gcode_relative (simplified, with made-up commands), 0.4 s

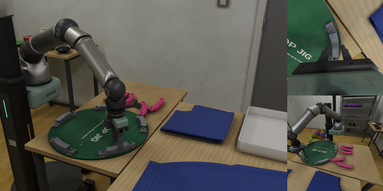R -206 -626 43, 0 -1 -100, -59 -81 0, 39. Camera -1066 -1135 685, 83 38 -41, 42 -91 0

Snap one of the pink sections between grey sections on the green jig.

G91 G1 X63.0 Y1.8 Z18.8 A0.2 B-0.2 C3.2 S39.5
